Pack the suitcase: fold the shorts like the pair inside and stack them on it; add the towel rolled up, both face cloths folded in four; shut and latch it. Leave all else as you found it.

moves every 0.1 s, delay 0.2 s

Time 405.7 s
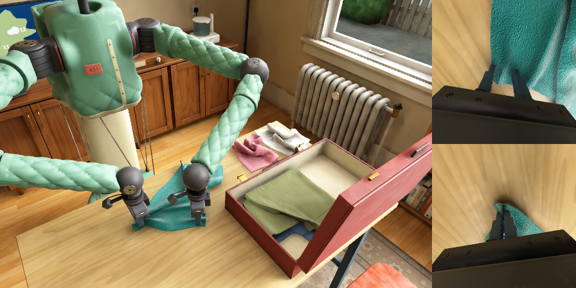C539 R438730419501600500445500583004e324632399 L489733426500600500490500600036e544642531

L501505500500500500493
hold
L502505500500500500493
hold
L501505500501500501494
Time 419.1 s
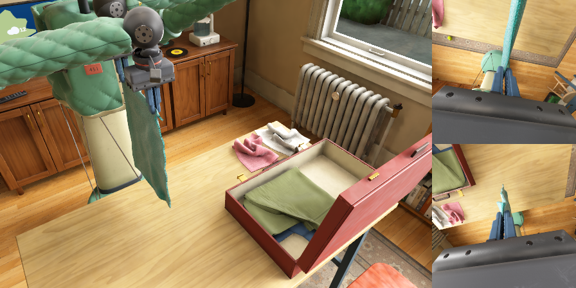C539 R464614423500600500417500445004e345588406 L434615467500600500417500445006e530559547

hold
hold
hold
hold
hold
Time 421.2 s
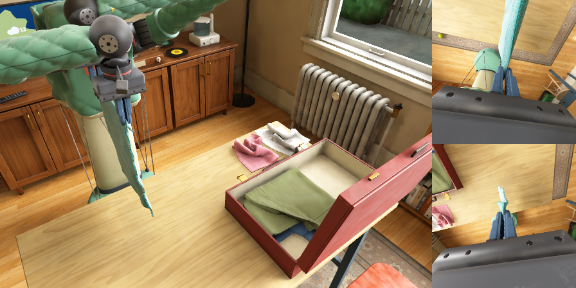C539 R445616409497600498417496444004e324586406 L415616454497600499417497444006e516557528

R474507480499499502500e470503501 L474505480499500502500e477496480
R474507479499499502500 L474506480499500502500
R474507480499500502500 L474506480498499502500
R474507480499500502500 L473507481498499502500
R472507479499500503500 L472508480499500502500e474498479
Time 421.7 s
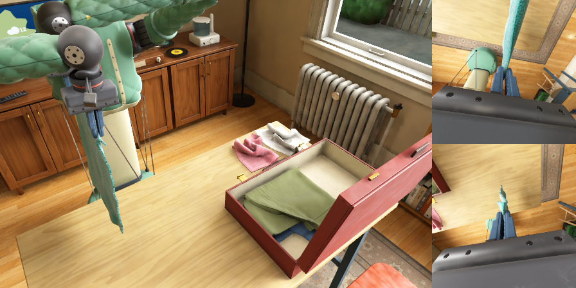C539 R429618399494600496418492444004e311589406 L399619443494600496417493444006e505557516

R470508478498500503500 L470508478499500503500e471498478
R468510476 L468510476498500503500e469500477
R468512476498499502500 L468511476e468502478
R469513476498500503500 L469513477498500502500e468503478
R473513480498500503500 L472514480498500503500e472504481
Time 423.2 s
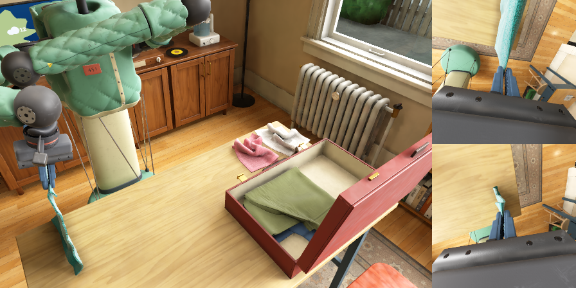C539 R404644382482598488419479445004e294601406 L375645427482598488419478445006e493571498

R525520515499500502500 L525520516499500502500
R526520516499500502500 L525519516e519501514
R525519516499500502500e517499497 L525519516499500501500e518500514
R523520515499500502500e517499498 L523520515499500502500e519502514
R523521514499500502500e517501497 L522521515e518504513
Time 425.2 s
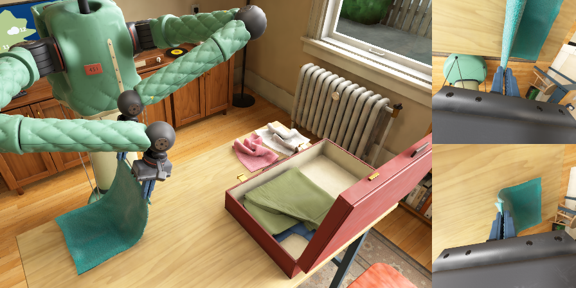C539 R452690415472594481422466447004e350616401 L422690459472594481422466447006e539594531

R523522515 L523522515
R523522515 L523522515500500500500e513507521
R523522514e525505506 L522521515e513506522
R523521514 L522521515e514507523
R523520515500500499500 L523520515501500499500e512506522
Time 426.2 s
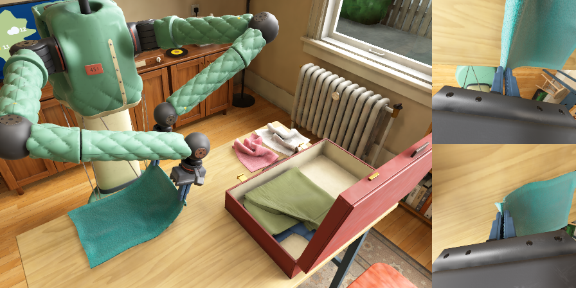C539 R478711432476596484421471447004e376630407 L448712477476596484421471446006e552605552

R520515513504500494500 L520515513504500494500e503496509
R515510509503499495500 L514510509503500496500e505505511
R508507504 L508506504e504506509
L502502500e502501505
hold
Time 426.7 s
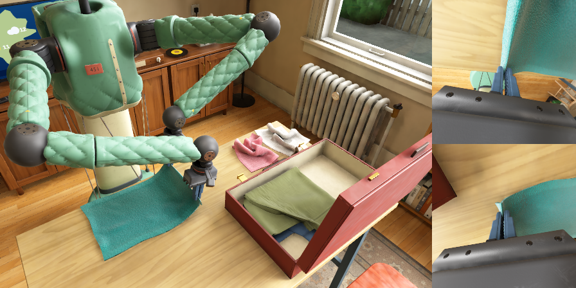C539 R489719440485598490419482445004e381636409 L459719484485598490419482445006e554606556

L499502499501500500500
hold
hold
hold
hold
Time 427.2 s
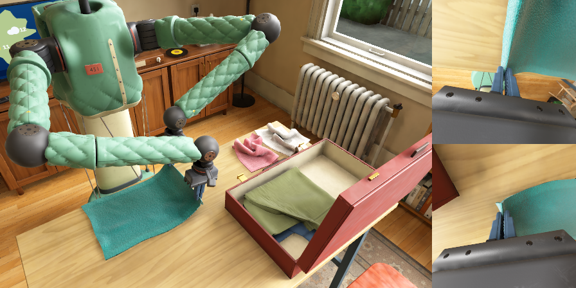C539 R489719440485598490419482445004e381636409 L459719484485598491419483445006e554607556

hold
R499502498 L499501499
hold
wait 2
R500501498502500498500 L499502498502500498500
R499502497503501495500 L498502497503500495500
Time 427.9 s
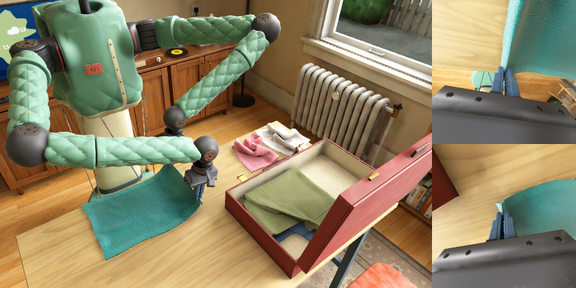C539 R489719439485598490419482445004e381636409 L459719484485598491419483445006e554607556

R497502496505501493500 L497502496505501493500
R497502496507500491500 L496502495506501491500
R497502496507500490500 L496502495507500490500
R496503496507500490500 L497502495507500490500
R496503496507500490500 L497503496506500490500e480485469
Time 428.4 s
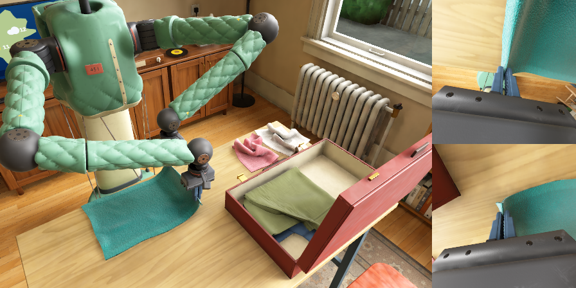C539 R487719438496600498417496444004e371640406 L457719483497600498417497445006e548603543

R496503496507500490500 L495504496506500491495e478486468
R495506496507500489500 L494505495507500490500
R494507495507501489500 L494506494507500490500
R494509494507500490500 L493507495507500490500
R495509495507500490500 L494509495507500490500
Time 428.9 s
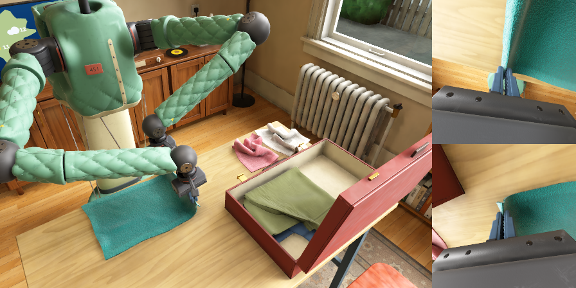C539 R485720437515598510418518445004e355648403 L455720481516598510418519445004e536598525

R495509496507500490500 L495509496507500490500
R495509496506500491500 L496509496506500491500
R496510497505500493500 L496509496505501493500
R497511497505500493500 L497510497505500494500
R498512497504500494500 L498511497504500494500
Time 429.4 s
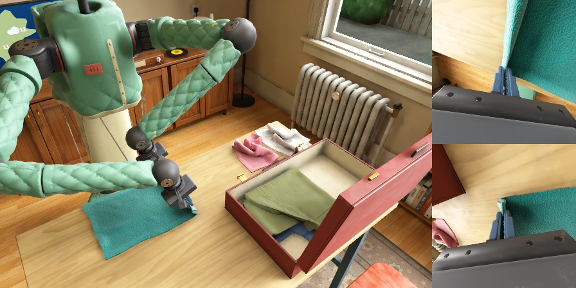C539 R481724434532592521423538449004e342657402 L452724479532592521423539449004e523599509

R498512497504500494500 L498511497504500494500
R499510498504500495500 L498510498503500495500
R499508498503500497500 L499508499502500496500e488499489
R501505500501500498500 L501505499e494496495
R502503500 Le497496498
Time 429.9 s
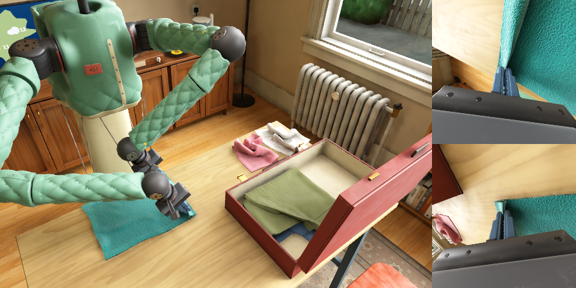C539 R480729433541587528428550452004e335663403 L450729477541587527428550452004e515602501

hold
hold
hold
hold
R500501499 L500500499
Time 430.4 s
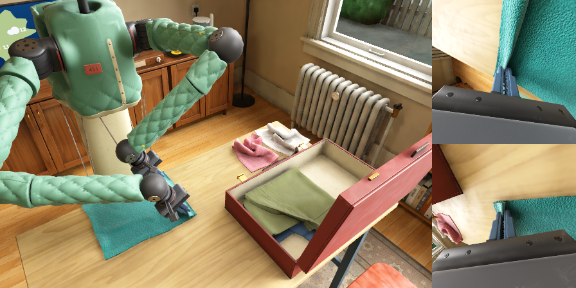C539 R479730433542586528428550452004e335664403 L450730477542586527428550452004e515602500

R498499498 L498499498
R496498496 L496498497501500501500
R495499495501500501500 L495498495
R494500495 L494500495
R494502495 L494502495
R494503494 L494502495
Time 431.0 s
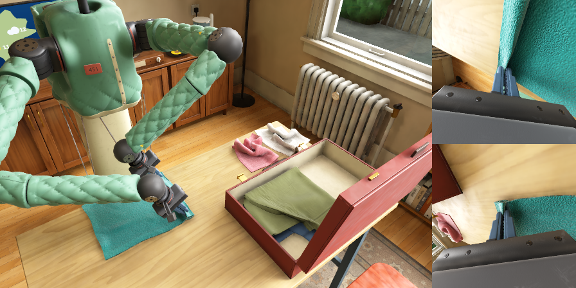C539 R477728432541587528428550452004e332663403 L447728476541587528428550452004e513602499

R494503495 L495503495
R496504496 L496504496
R497504497 L497504497
R499503498
L500502499
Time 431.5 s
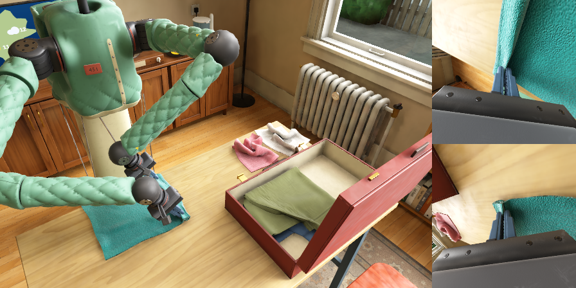C539 R474729429541586528428550452004e329663403 L444729474541587528428550452004e511604497

hold
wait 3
R502502500 L502501500
L503501501
hold
L501502500
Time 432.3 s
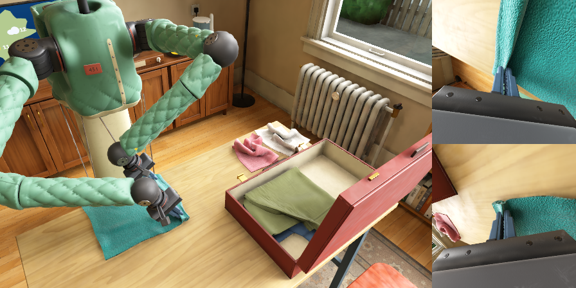C539 R473729429541587528428550452004e329663403 L444729473541587528428550452004e511604497

hold
hold
hold
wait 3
R500502499499500501510
R499501498498500503529
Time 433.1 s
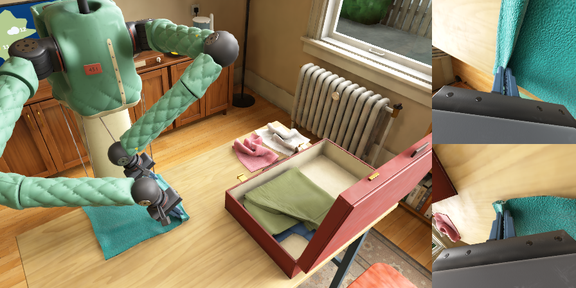C539 R473729429541587528428550452004e329663403 L444729473541587528428550452004e511604497

R498498497496499504500
R498496497495499505512e503483496
R498494499495500506500e506481496
R498491501495500507503e507480496
R498487504495500508500
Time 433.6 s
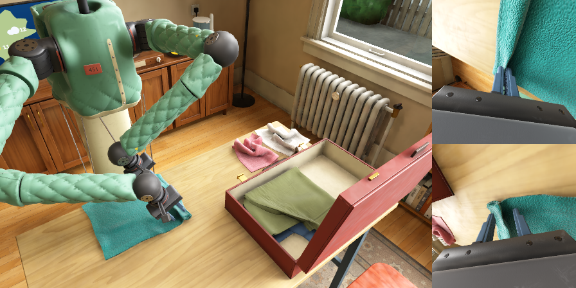C539 R472727428534591522424541449038e332657402 L444729473541587528428550452004e511604497

R498484506495500508503
R498486507495500508500
R498488508495500509500
R500491509494500509500
R500496510493500510500
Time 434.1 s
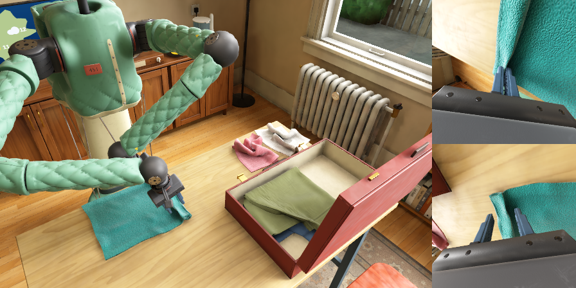C539 R470719431520597513420524446044e339648400 L444729473541587528428550452004e511604497

R502499512493500510500
R504499513494500510500
R504500512495500508500
R503501509496500506500
R502501504
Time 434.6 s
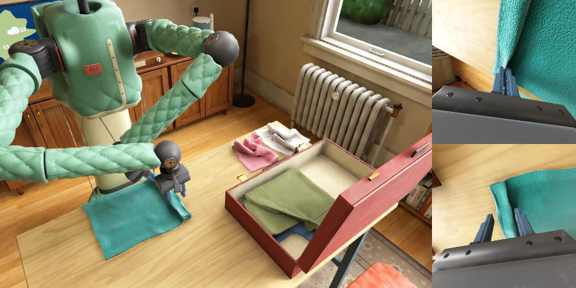C539 R471717438503600502417504444044e352641401 L444729473541587528428550452004e511604497

R502501501499500502500
hold
hold
L500501499499500501510
R501502500 L499500498498500503528e500494502
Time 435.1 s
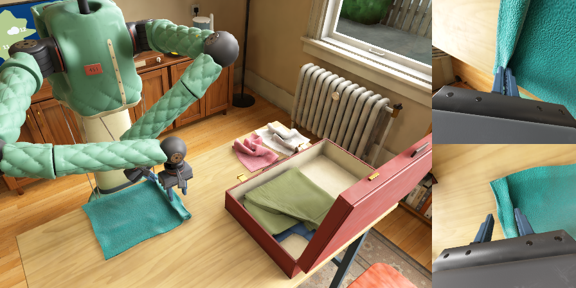C539 R471717439500600499417500444044e355640402 L444729473541587528428550452004e511604497

L498499497497500504500
L497497497496500505516
L499494497496500506500
L501491497495500507503
L502487498495500508500
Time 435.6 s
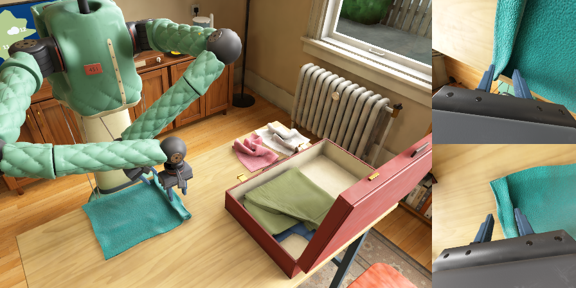C539 R471717439500600499417500444044e355640402 L442727472534591523424541450038e515602501

L503485498495500508503
L505486497495499508500
L506487497495500509500
L507491498494500509500
L507496499494500509500
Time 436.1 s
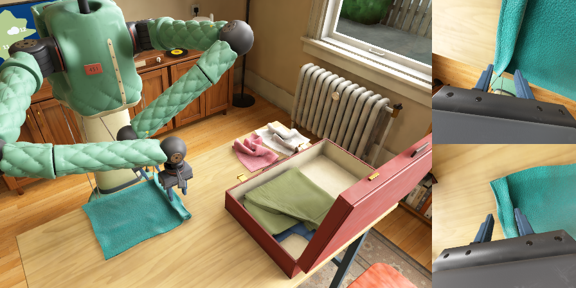C539 R471717439500600499417500444044e355640402 L444719471520597514419524446044e526599513

L509498500493500510500e524500531
L511499502493500510500e524501533
L510500502495500508500
L508501501496500506500
L504502500
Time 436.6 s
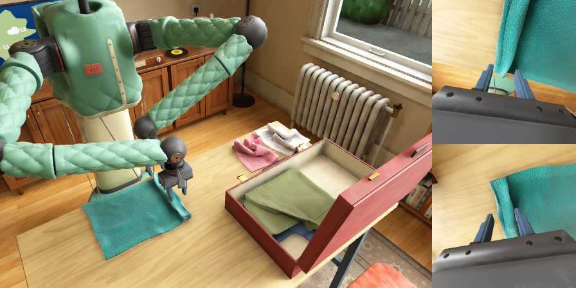C539 R471716439500600499417500444044e355640402 L448716472503600502417504445044e539601528

hold
hold
hold
L501502499500500501500
L500502499
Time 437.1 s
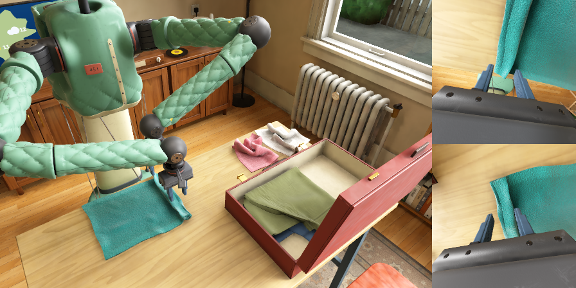C539 R471717439500600499417500444044e355640402 L449716472501600500417500445044e541602531

hold
hold
hold
R499502497502500497500 L499501497502500497500
R498502494504500494500 L497502496504500494500
R496502491506500492500 L495502493506500492500
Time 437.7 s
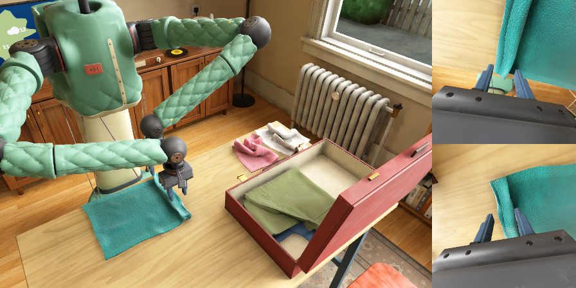C539 R471717439500600500417500444044e353640401 L449717472500600500417500445044e540602530

R495503490507500490497 L494502492507500490497
R495504490508500489500 L494503492508500488500
R496504491508500488500 L495504493508500488500e468487466
R498504492508500488500 L496503494508500489500e468488469
R499504494508500489496 L498503495507500489496
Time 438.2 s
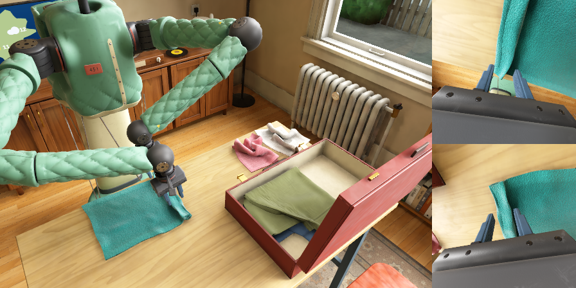C539 R469717435518598512419521445041e337647400 L446717469518598512419522446041e527598513

R500505496508500489500 L499504497507500489500
R501505496508500489500 L500505498508500488500
R501506497508500489500e475513503 L501506498508500489500
R501507499507500490500 L501507499507500490500
R502509500506500491500 L502509500506500491500
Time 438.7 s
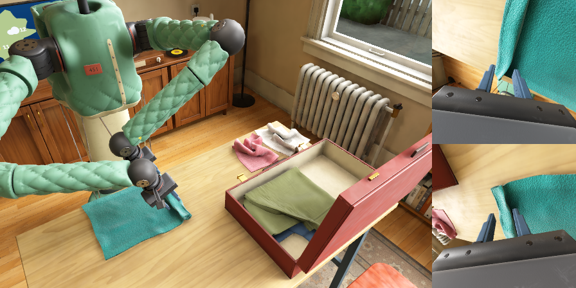C539 R468719432538589525426546450037e324656401 L444719467538589526426546451037e511597499

R502513501506500492500 L502511500505500492500
R502514500506500492500 L502513500505500493500
R502514500505500492500 L502514501505500493500
R502512501505500493500 L502512500505500492500
R503509501505500493500 L503509500505500493500e478502486
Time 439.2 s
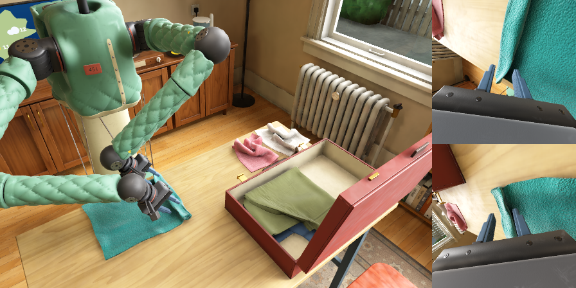C539 R468724432552578535435563456037e316666404 L445724467552578535435562456037e501601491

R504507501504500495500 L503507501504500495500e485499491
R505505502502500497500 L504504503502500497500
R508502504 L508502504
R510502506 L511502506
R510502506 L510502506
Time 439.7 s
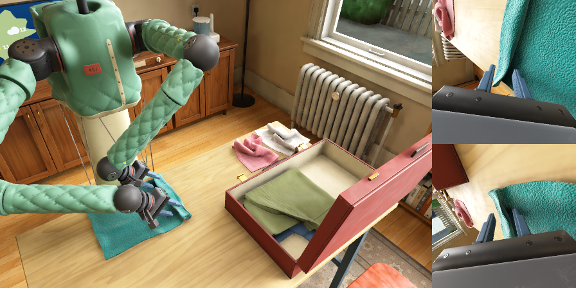C539 R469727433559571540442571461037e315672406 L446727468559570540442571461037e496603487

R508503504 L507502504
R504502502 L504502502
hold
hold
hold
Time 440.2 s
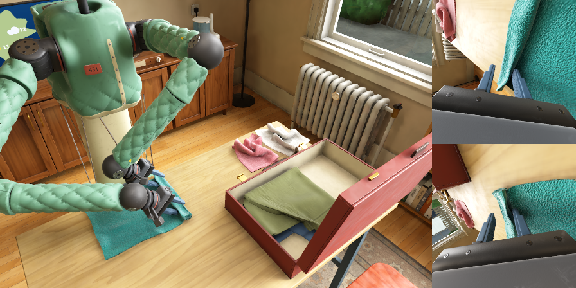C539 R473727436559571540442571461037e318672406 L450727470559570540442571461037e498602489

hold
hold
hold
L502501500
hold
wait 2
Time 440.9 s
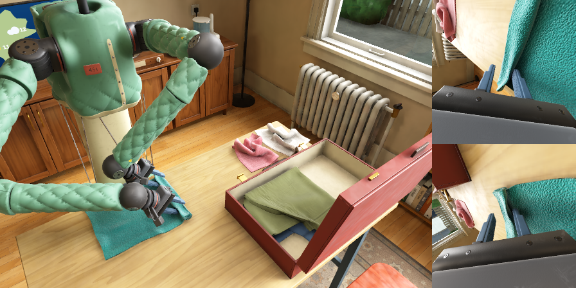C539 R473727436559571540442571461037e318672406 L450727470559570540442571461037e499602489

R503502500 L503502500
R505502501 L504502501
R505502502 L504502502
R504503502500501500494 L503502501500500501494
L501503500
R501503499500500500493 L500503499500500500488
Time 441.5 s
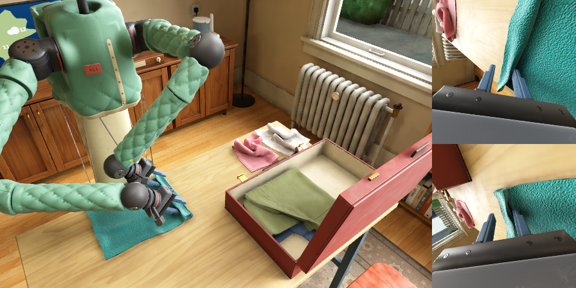C539 R474727436559571540441571461037e319673406 L451727471559571540441571461037e500602490

R499504498 L500504499
R499504498500500501494 L500504498500500500494
R499504498 L499504498
R499504498500500500494 L498504498500500500494
R498505498 L498505498
